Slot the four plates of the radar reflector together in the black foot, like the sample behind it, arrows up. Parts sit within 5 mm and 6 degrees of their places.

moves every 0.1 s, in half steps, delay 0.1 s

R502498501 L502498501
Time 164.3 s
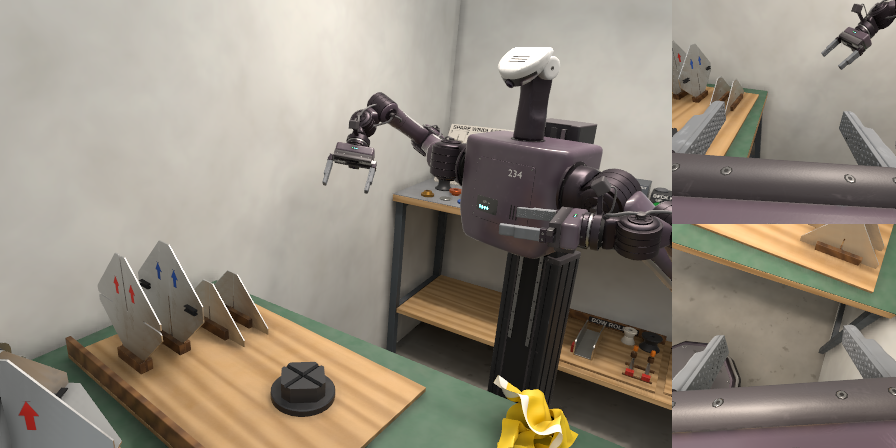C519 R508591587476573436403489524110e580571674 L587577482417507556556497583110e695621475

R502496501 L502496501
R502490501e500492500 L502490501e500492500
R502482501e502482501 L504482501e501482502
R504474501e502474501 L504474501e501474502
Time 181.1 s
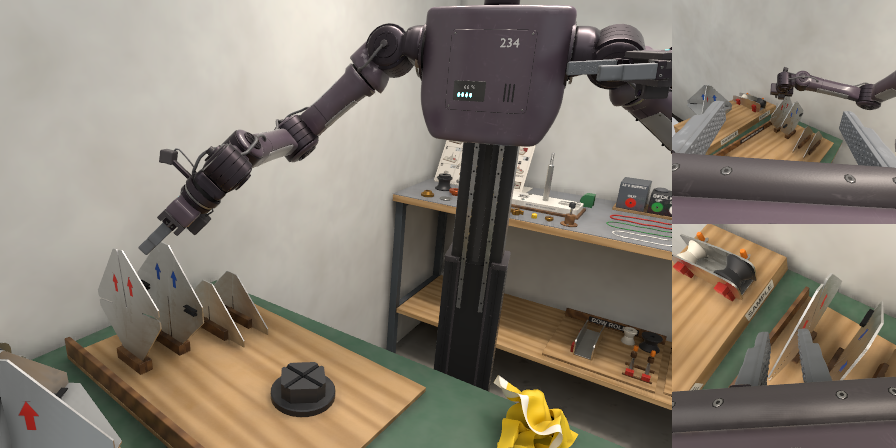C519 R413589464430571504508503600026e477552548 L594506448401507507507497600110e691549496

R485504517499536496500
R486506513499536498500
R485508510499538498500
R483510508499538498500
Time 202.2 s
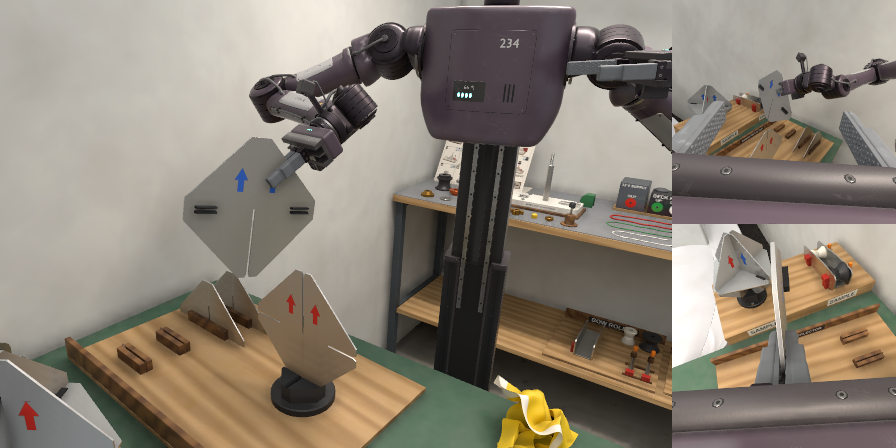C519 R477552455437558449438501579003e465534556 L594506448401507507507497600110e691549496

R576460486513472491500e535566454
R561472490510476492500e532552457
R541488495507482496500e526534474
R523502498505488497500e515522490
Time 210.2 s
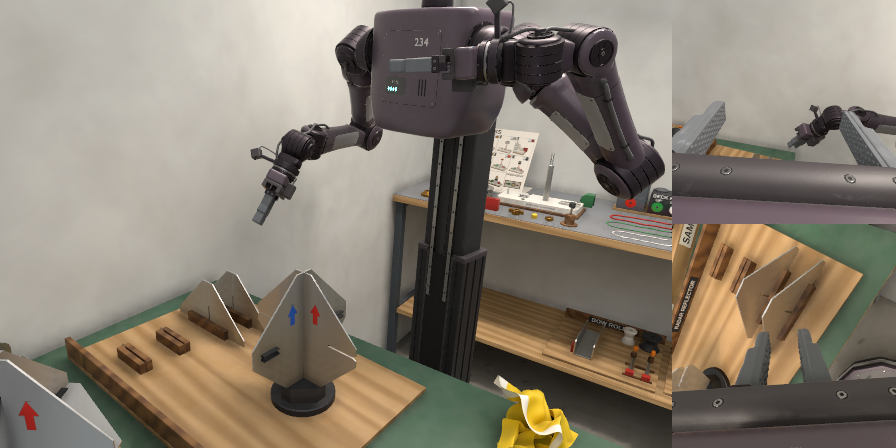C519 R453602539457582463502542591026e523560638 L529506475413507549549497587110e637549478

hold
hold
hold
hold
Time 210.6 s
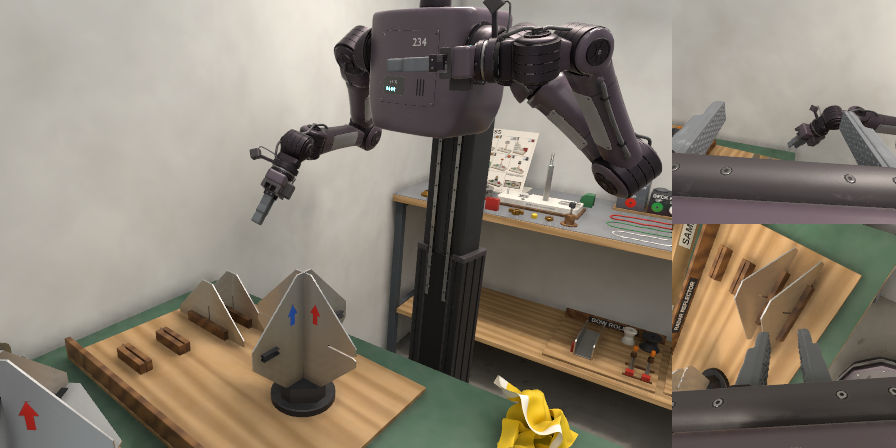C519 R453602540457582463502542591026e523560638 L529506476413507549549497587110e637549478

L477524508504502495460
L452548516509504488460
L435564520512508478460
L428572520514512473500
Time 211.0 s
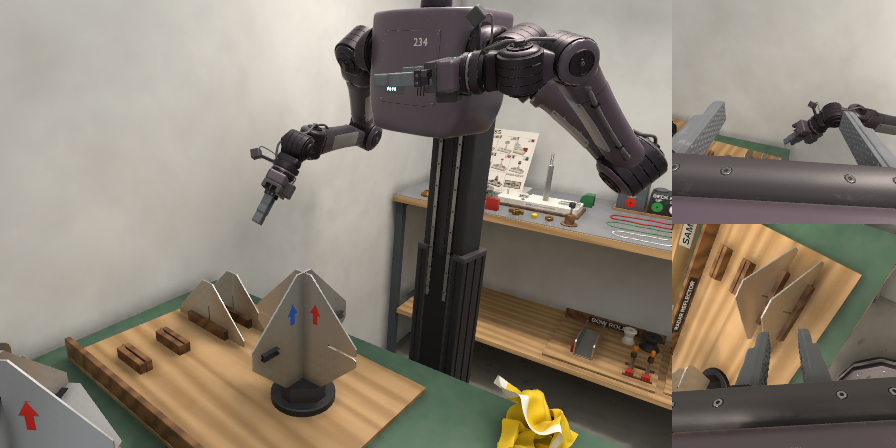C519 R453602540457582463502542591026e523560638 L520515479416512553552488585102e637545472

L436572516512512472460
L444566516507510473460
L450562515504510476460e461452431
L453562514506510479467e440488446
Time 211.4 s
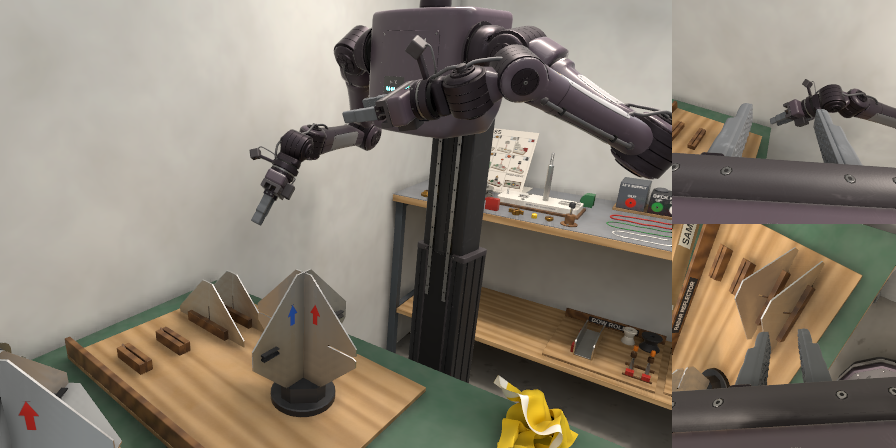C519 R453602540457582463502542591026e523559638 L506530482425524562555471578044e631533456

L453564514506510479500e419526461
L448570517502512476500
L443580520501516475500
L440588521500516477500
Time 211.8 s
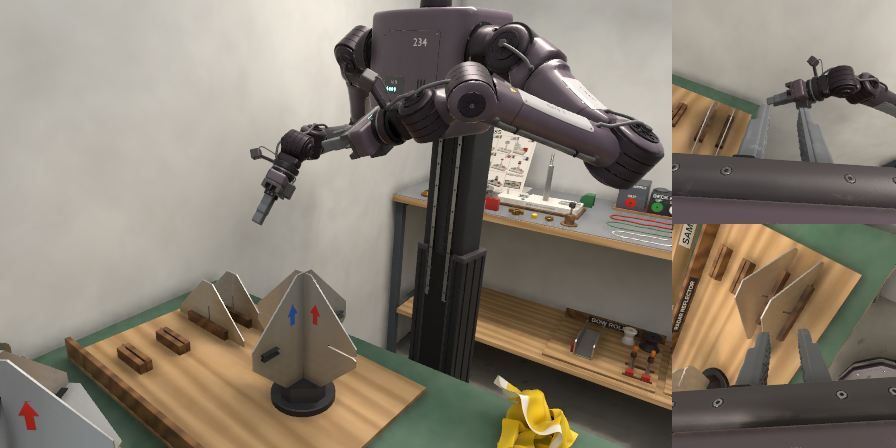C519 R453602540457582463502542591026e523560638 L495546485436534569557459572026e611539448

L442590524497516481500
L448590525494516484500
L449592526492514485500
L452594524491512487500
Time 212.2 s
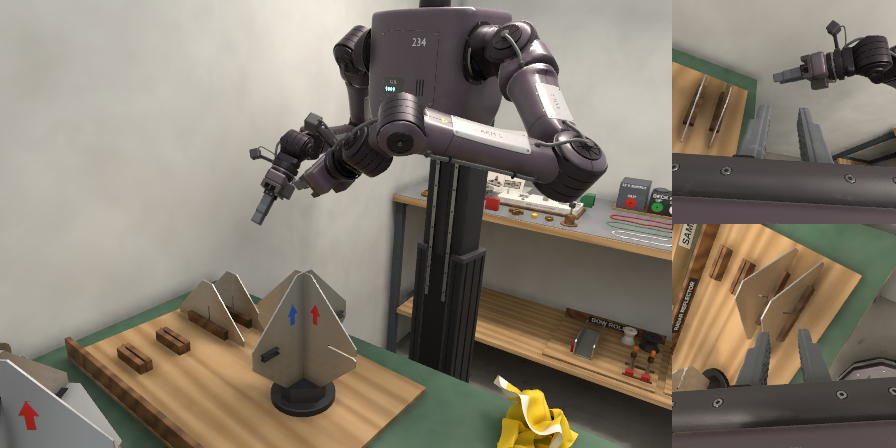C519 R453602540457582463502542591026e523559638 L482566490451544575559454566026e590543447

L454594523488512491500
L456596523485510494500
L456596523482508499500
L460598524479506501500
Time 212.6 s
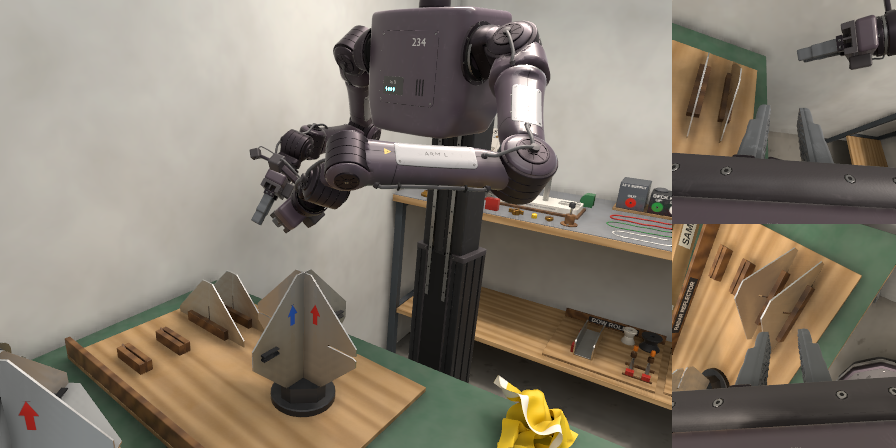C519 R452602540457582463502542591026e523559638 L471588495459554574563458565026e574545451

L462600525478504504500
L464600525475504508500
L466598526475502510500
L468598527474498514500
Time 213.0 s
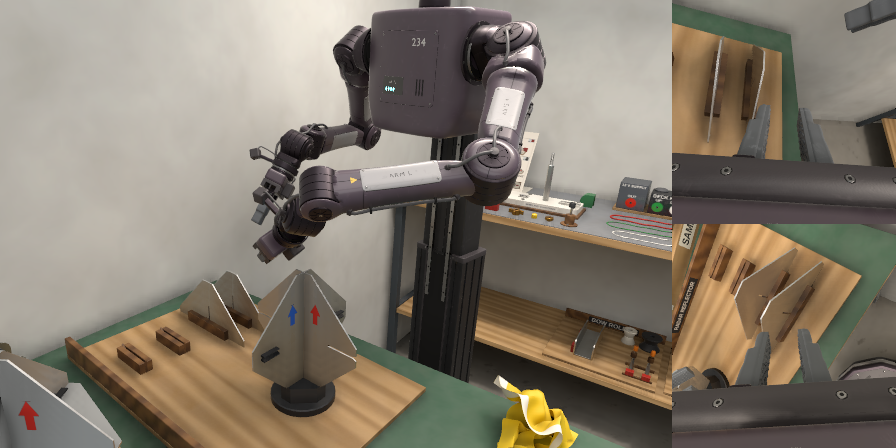C519 R453602540457582463502542591026e523559638 L463611501459564565567473569026e564548457

L469598529471494517500
L471588529474492520500
L474574526480492519500
L480554521488494515500
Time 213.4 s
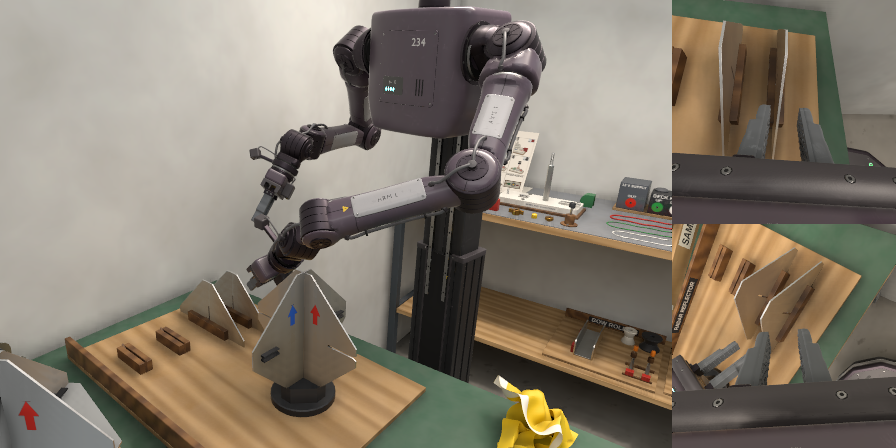C519 R453602540457582463502542591026e523559638 L456631507448569551566495575026e562555465

L484534514494496509500
L492516508496496505500
L499504504
hold
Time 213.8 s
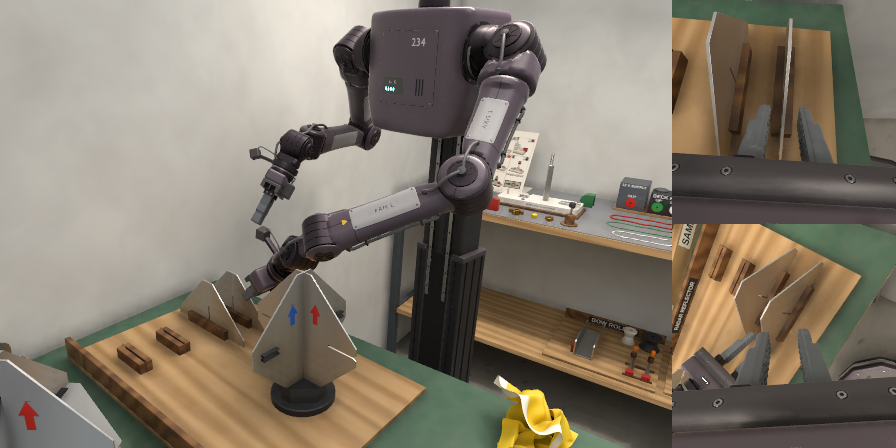C519 R452602540457582463502542591026e523559638 L453636510444568547565501576026e561557469

hold
L502498501
hold
L494508509
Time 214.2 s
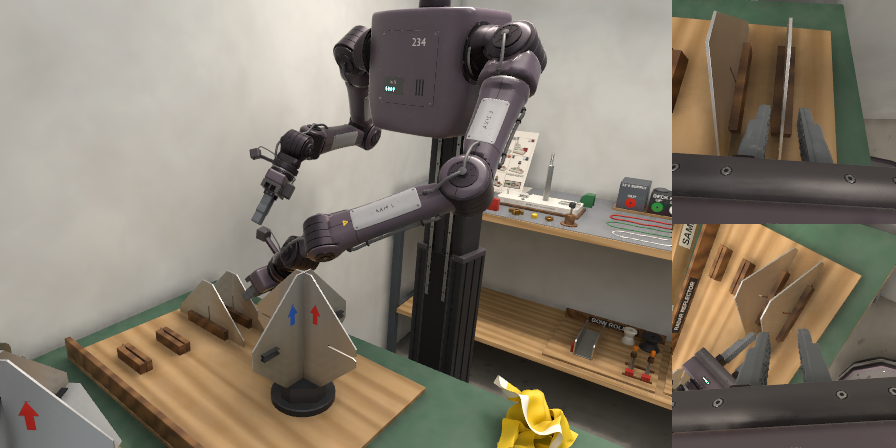C519 R453602540457582463502542591026e523559638 L453636510443568547565501576026e561557469

L480522519
L472530526501500498500
L470534527e441490542
L475530522e446486537
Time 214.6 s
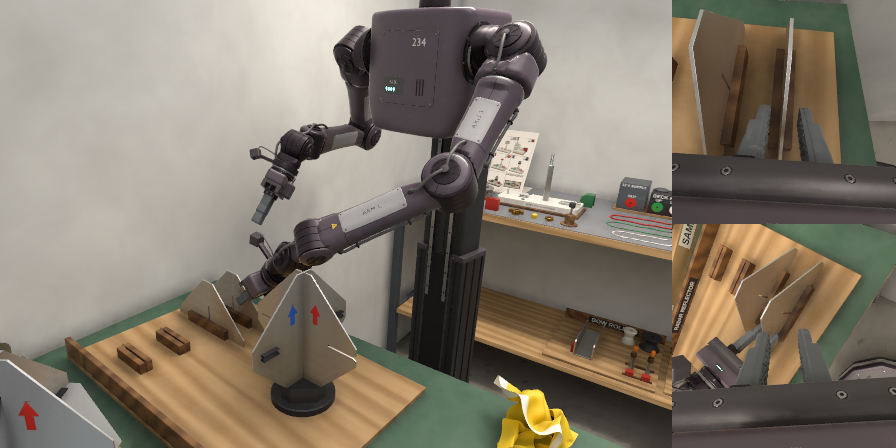C519 R452602540457582463502542591026e523559638 L447642515444568547565500576026e551556476

L484520514e461490531
L492510506e478494521
Le489496509
hold
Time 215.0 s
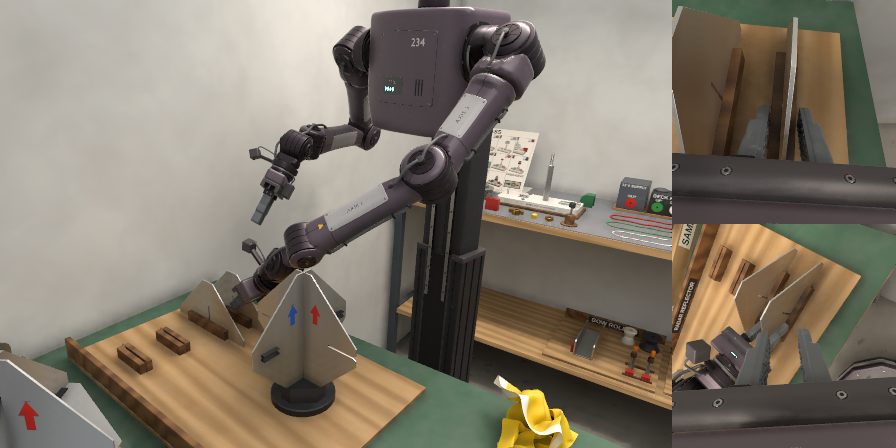C519 R452602540457582463502542591026e523559638 L444646517444568547565500576026e546555481

L504498501499500502474
hold
hold
hold
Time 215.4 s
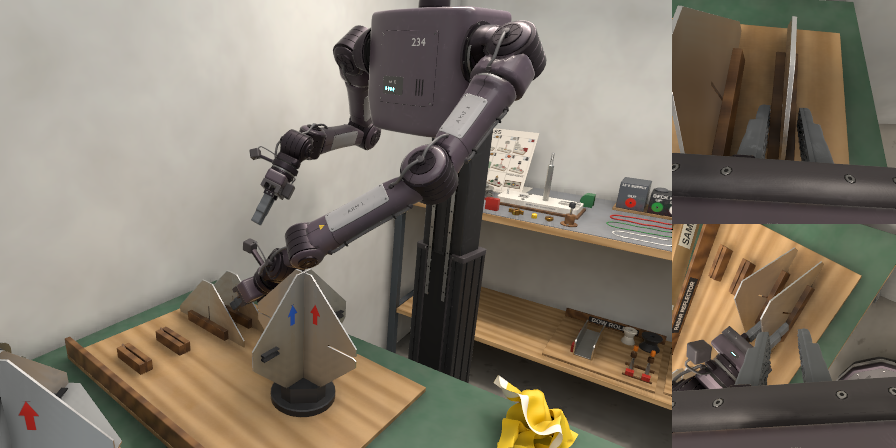C519 R452602540457582463502542591026e523559638 L445646517444568547564501576020e546555481

hold
hold
hold
L502488499
L502472499
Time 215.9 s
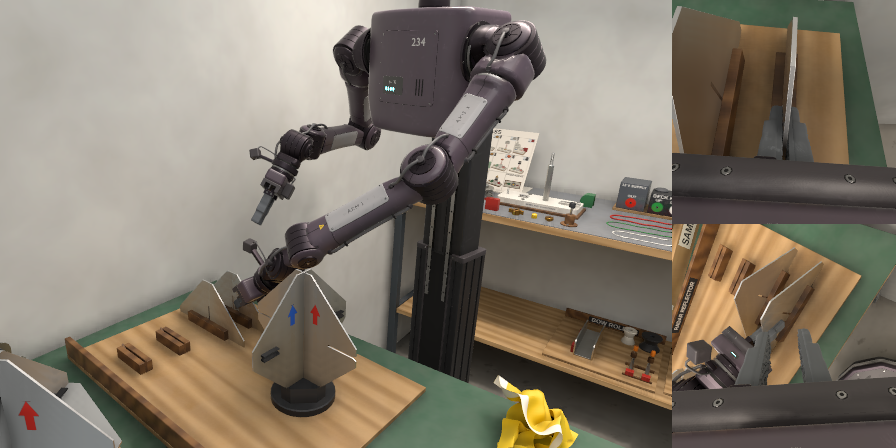C519 R452602540457582463502542591026e523559638 L445646517444568547564501576003e547555480

L502460501
L502458499
L502464499
L502474501
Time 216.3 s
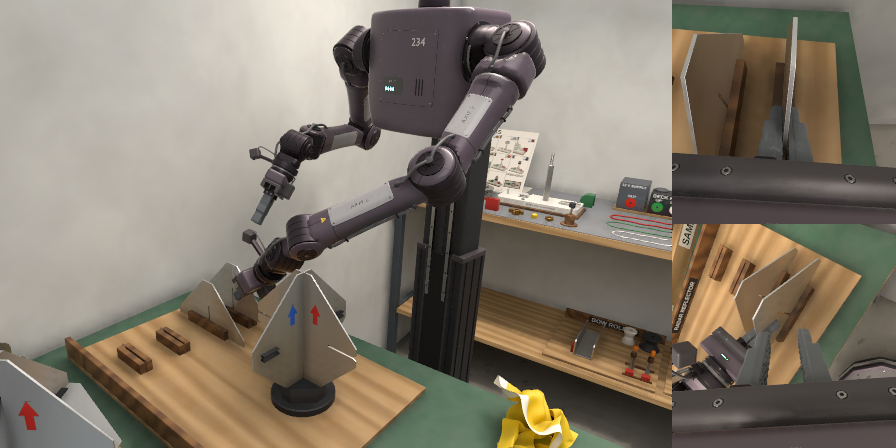C519 R452602540457582463502542591026e523559638 L444638516444568547564501576003e550554474

L504484501
hold
L502498501502500501500
L502498501
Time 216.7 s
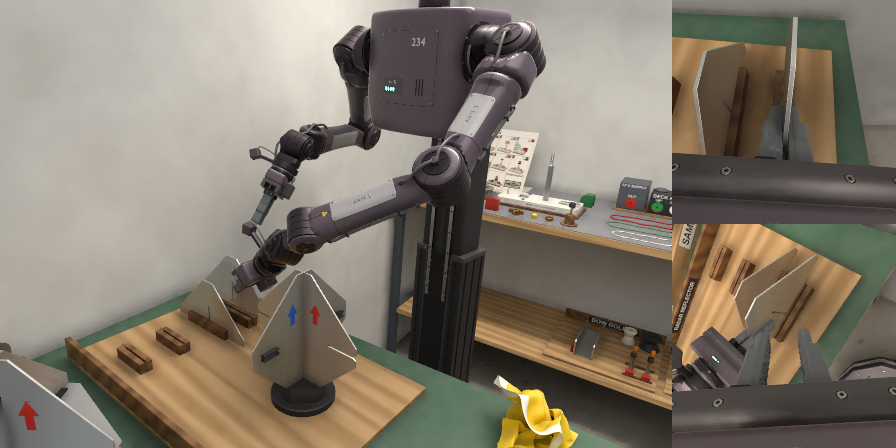C519 R452602540457582463502542591026e523559638 L445636517444568547565501576003e550554473

hold
L511478497506496502500
L523448490514490504500
L541426480521484508500
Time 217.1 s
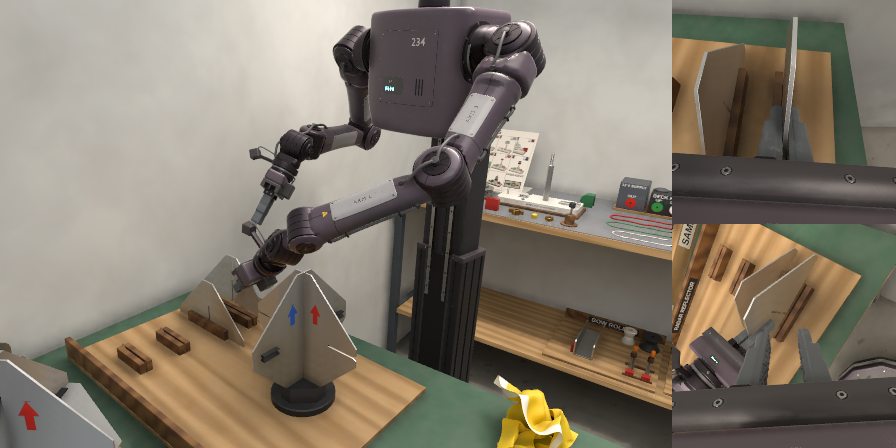C519 R452602540457582463502542591026e523559638 L446633516442566548563498578003e556555469

L555416472526482509500
L565418466528480510500
L571420461530480510500
L571426459530480510500
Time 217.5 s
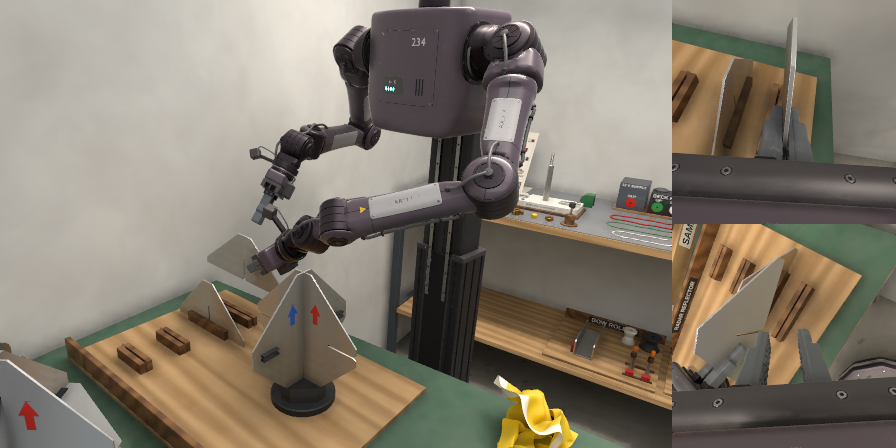C519 R453602540457582463502542591026e523559638 L458615509431553550551486585003e580556459

L572432455530480510500
L573438453530480510500
L571444451532480511500
L572448449533480509500
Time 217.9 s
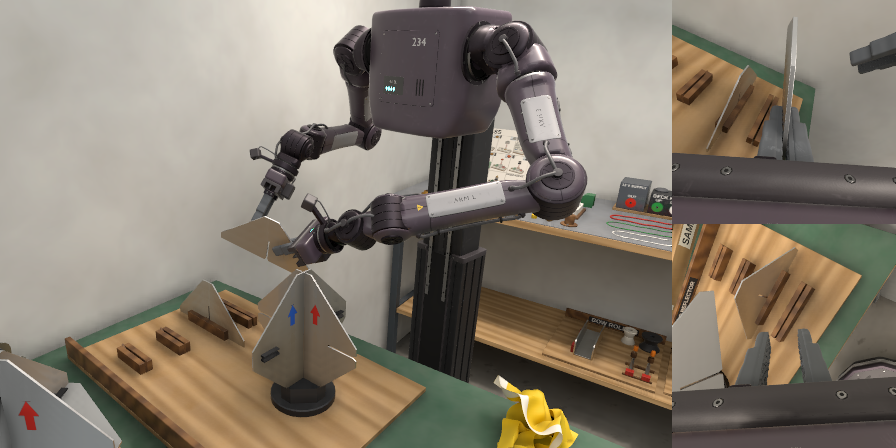C519 R453602540457582463502542591026e523559638 L474601498420536549539469587003e604552456

L571454445531480508500e589470508
L569460444531482508500
L570466442533482509500
R497500489504504495500 L568470440533482509500
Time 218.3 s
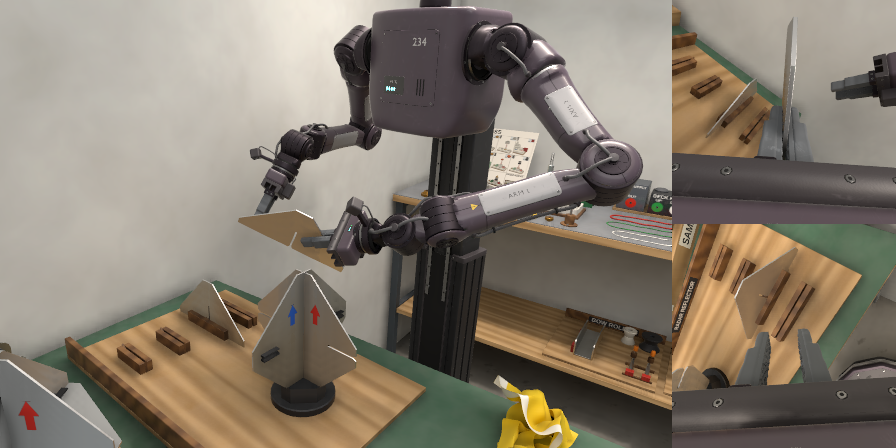C519 R453602540457582463502542591026e523559638 L489591486412520543529450582003e622543457

R489500466506508487500 L566476439533482507500
R484506444511512482500 L565482437534482505500
R482514429516516479500 L564490432532482505500
R481520424521520483500 L560498431532482505500
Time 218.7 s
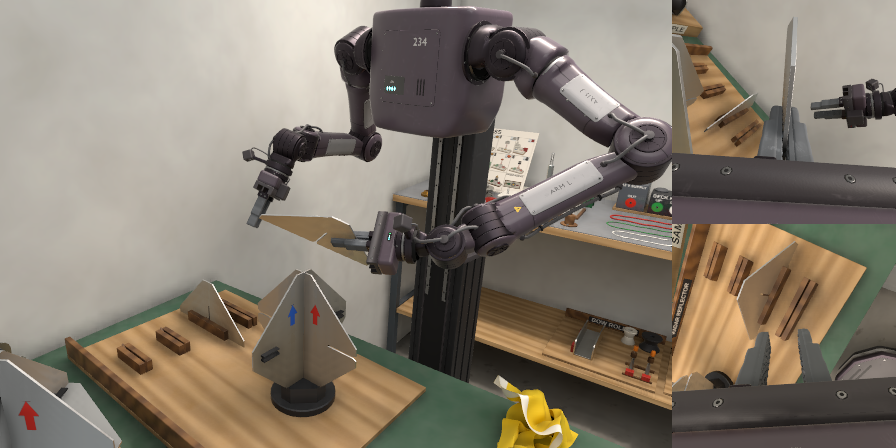C519 R450603531463588471513536593026e517571618 L504586471406506533520431569003e633535459

R485526425523522490500 L558504433534482505500
R485534434524522496500 L556512432532482505500
R488538439524522502500 L552518431532482503500
R490538444525524507500 L549528428533482501500
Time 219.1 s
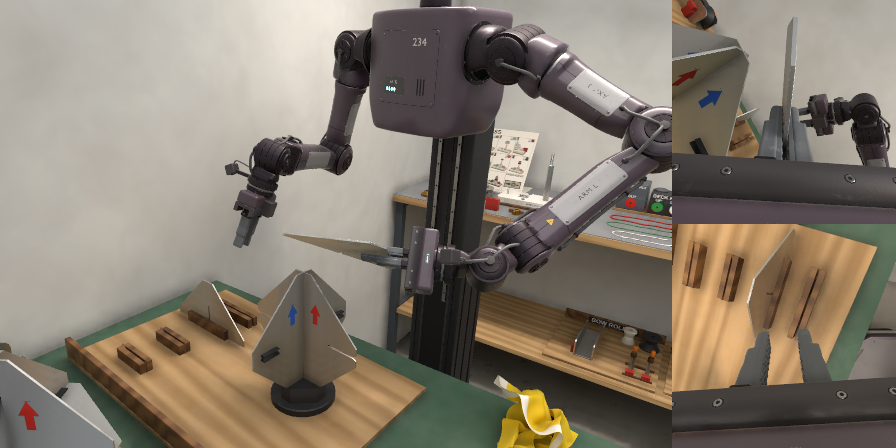C519 R446611514466594494531517594026e492571600 L516588455402497521514416552003e638534463

R491540450522524510500 L545538425533482501500
R494542455521522514500 L541548424534480499500
R495544459521522516500 L535558426534482499500
R494544467518522517500 L523570430532482496500
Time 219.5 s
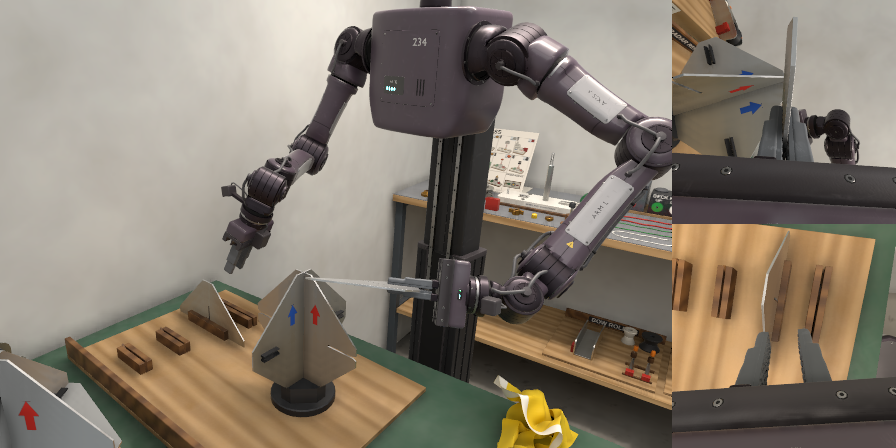C519 R444620502459589518547504588026e480566580 L526598438400494506507405530003e637542470

R495544474516522519500 L514580433533482494500
R493542481514520518500 L504580447528482495500
R493536488513516514500 L492572467524486496500
R494528498509512511500 L485556486518488495500
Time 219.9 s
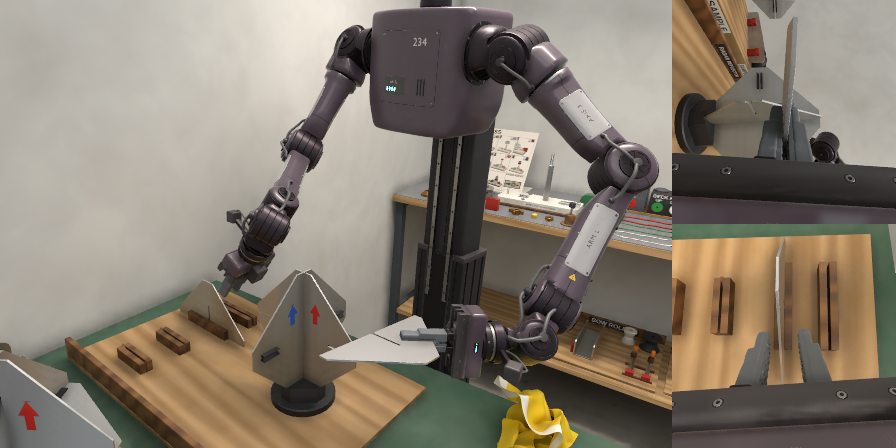C519 R443630496452580536560500580026e481560561 L528616424400497492502400508003e627554473

R494522507504508507500 L484532500511492497500
R495514509501504502500 L488514507506496500500
hold
L499498504
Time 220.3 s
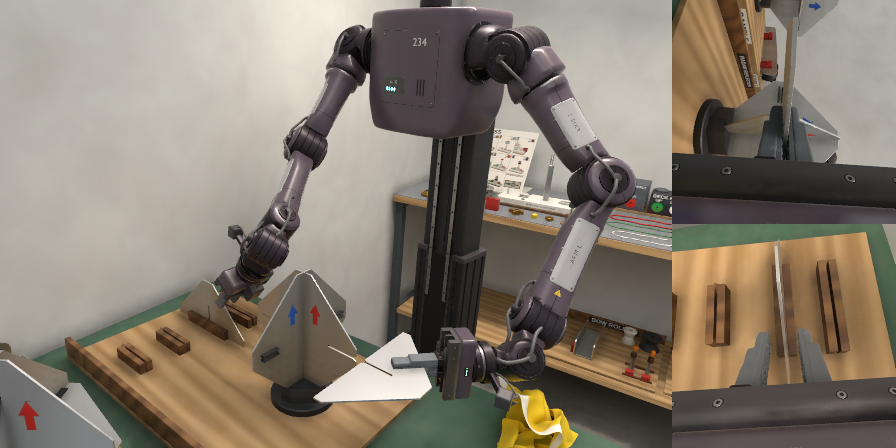C519 R441634496450576542564500577026e483558557 L525623423401500487500400499003e624557475

L501498502498500499500
hold
hold
R499498504
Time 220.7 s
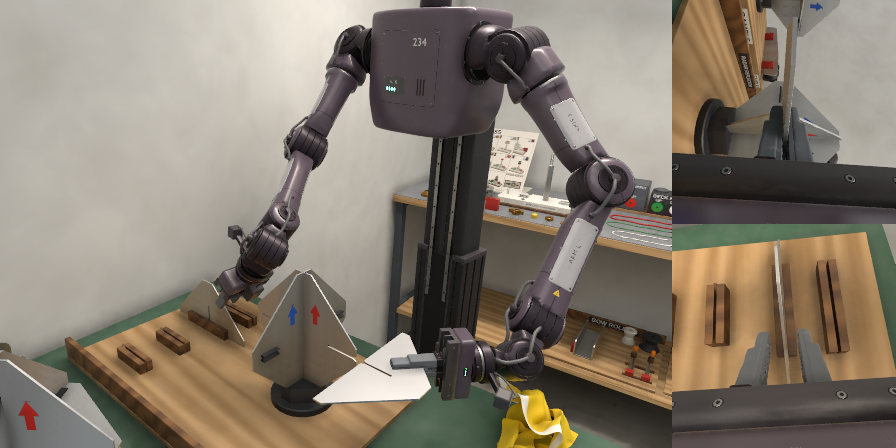C519 R442634496450576542564500577026e483558557 L525623423401500487500400499003e624557475

R498498506 L500494506
R498498506
hold
hold
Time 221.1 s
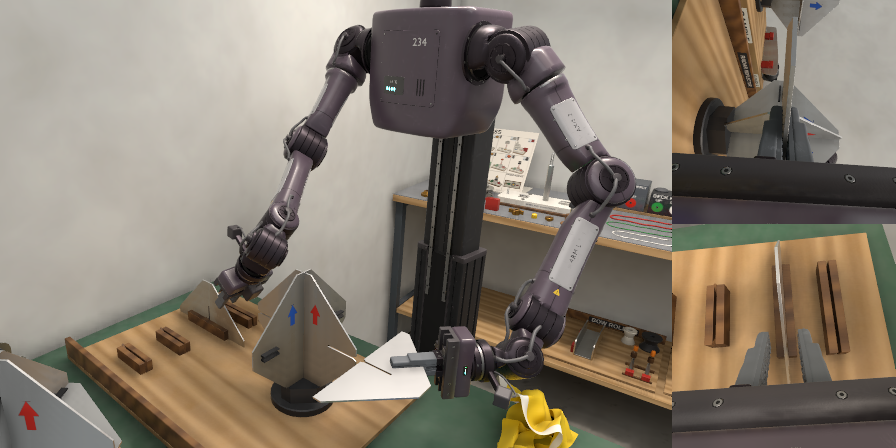C519 R441634497451576542564500577026e483558557 L525622423401500487500400500003e624557475

R488516513 L499496502
R477534525
R471542529
R472540528
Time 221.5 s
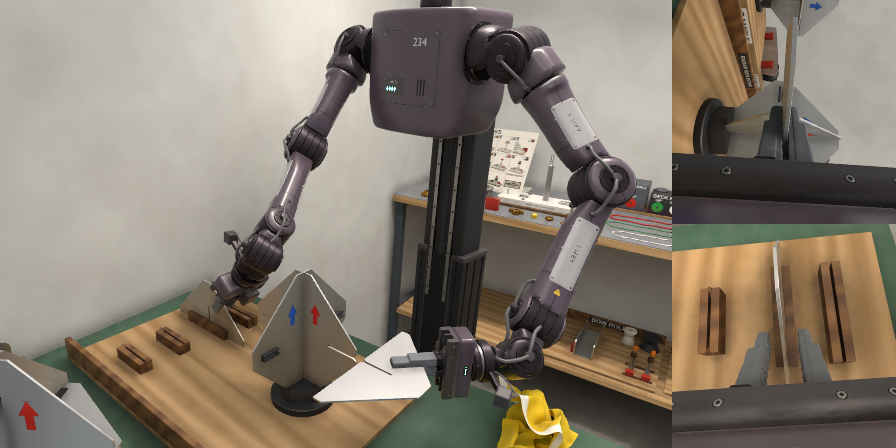C519 R437641500451576542564500577026e483558557 L525622423401500487500400500003e624557475

R480530521
R488520513
R496510507
hold
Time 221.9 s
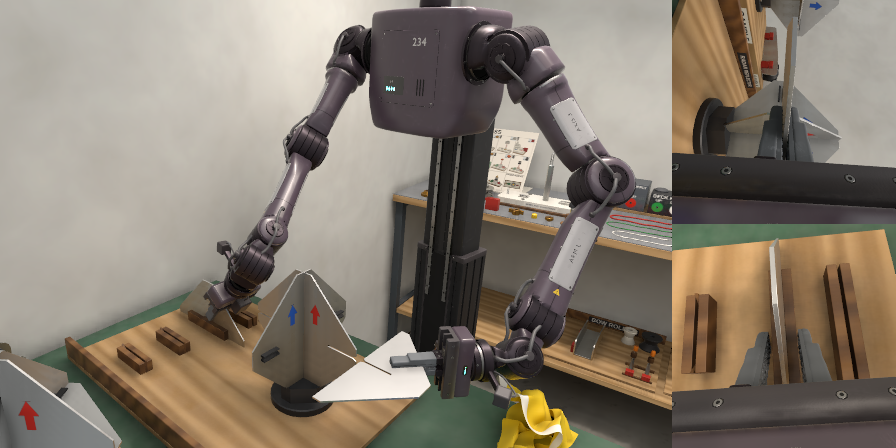C519 R434646503451576542564500577026e483557555 L525622423401500487500400500003e624557475

hold
R498498506500500500474
hold
R501496504
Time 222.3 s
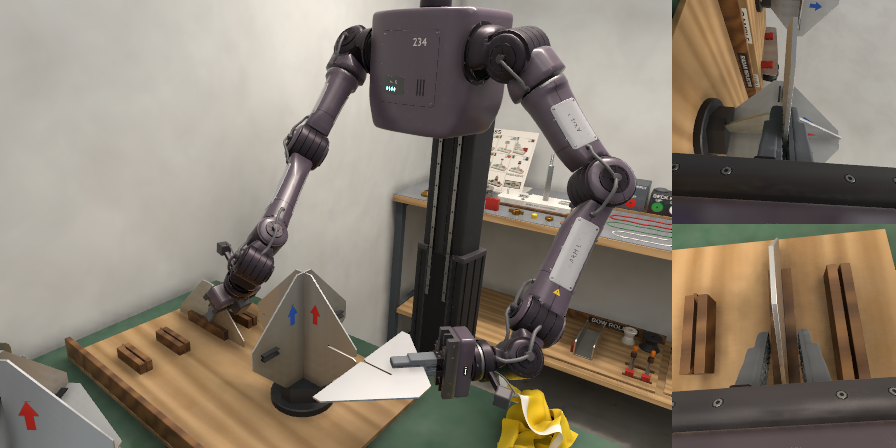C519 R433646503451576542564500577024e483557555 L525622423401500487500400500003e624557475

hold
hold
hold
R501496504
R501484504
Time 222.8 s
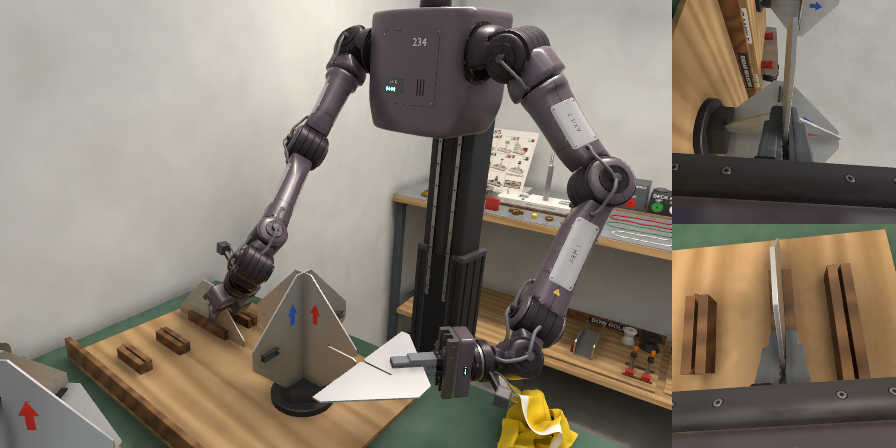C519 R434646503450576542564500577003e483557555 L525622423401500487500400500003e624557475

R501470504
R501462504
R501460504
R501466504
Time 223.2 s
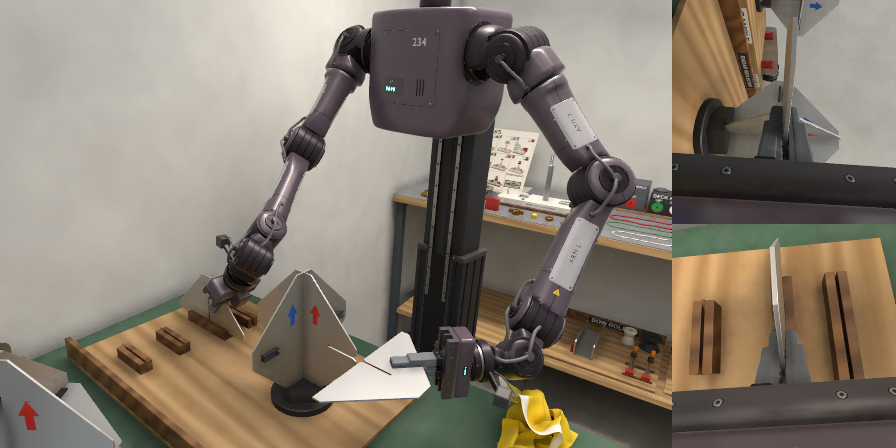C519 R433640503451576541564500577003e480559561 L525622423401500487500400500003e625557475

R501476502
R501486502
hold
hold
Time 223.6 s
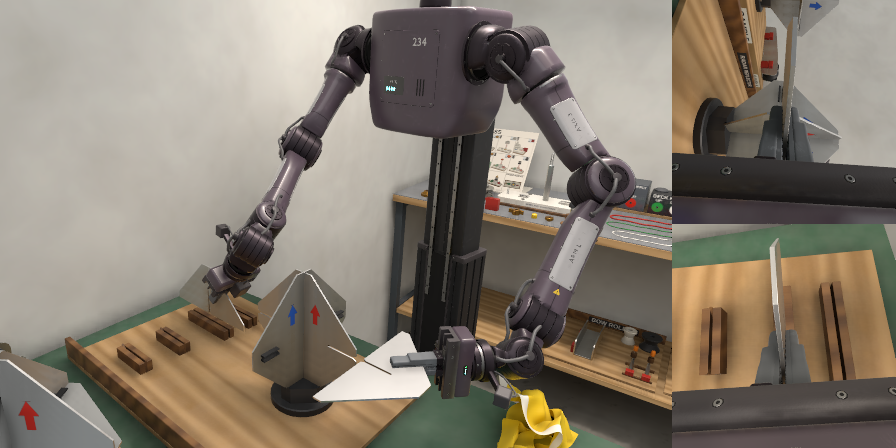C519 R434636503451576542564500577003e479559563 L525622423401500487500400500003e624557475

hold
R501488498490494499500
R502478492480486499500
R505476489476482498500
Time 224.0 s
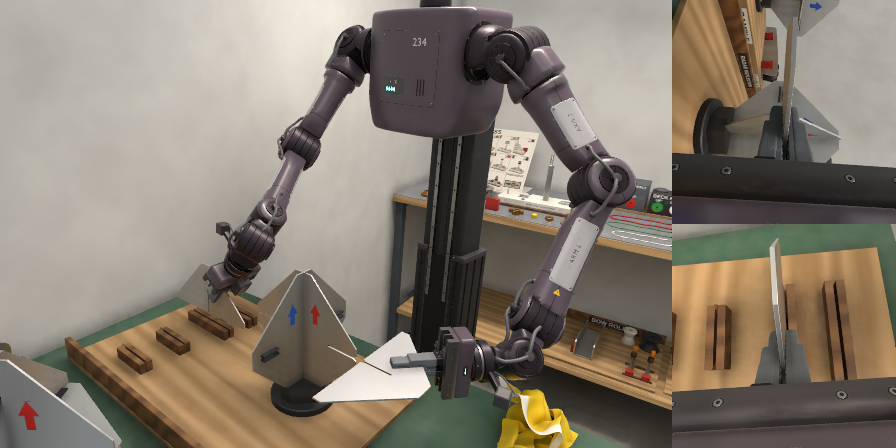C519 R434634502449580533560505580003e477561569 L525622423401500487500400499003e624557475

R508476486472480497500
R509476484470480496500
R509478482470480496500
R509482482470478496500
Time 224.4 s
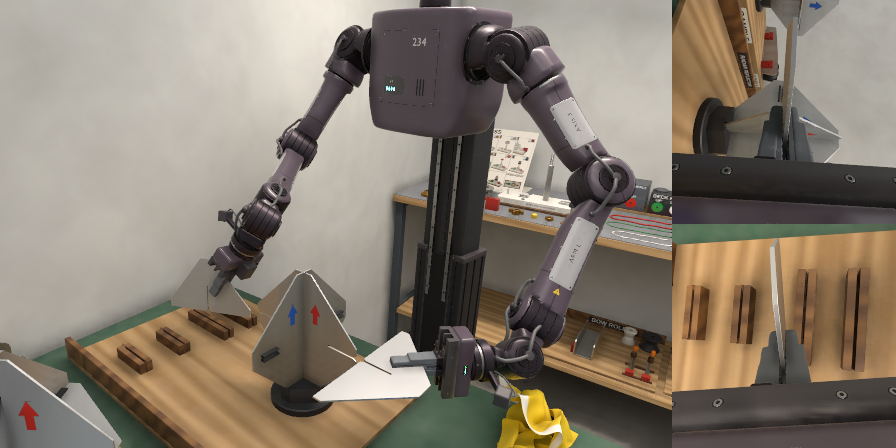C519 R436629498449585507548522585003e476564582 L525622423401500487500400500003e624557475

R509482482470478496500
R511482484470480496500e516514548
R511484484470480496500e518512546
R510486486470480496500
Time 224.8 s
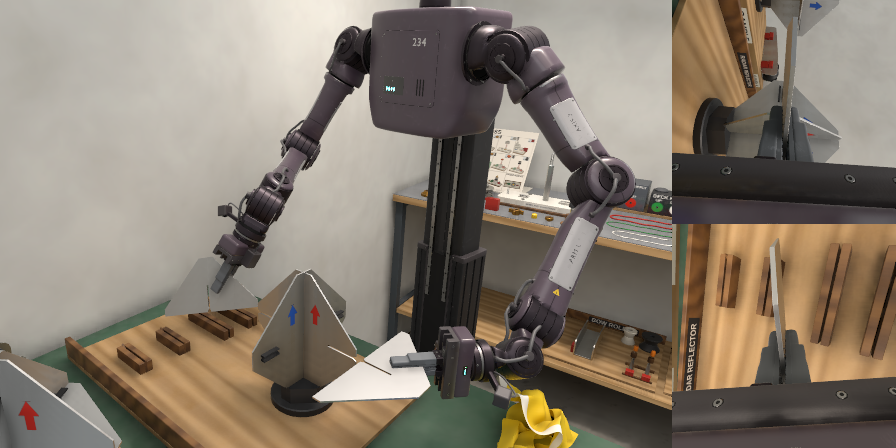C519 R438626493452585479535540585003e478566594 L525622423401500487500400500003e624557475

R511484484468480495500
R512486487468480495500
R512486487469480498500
R513488489469480498500
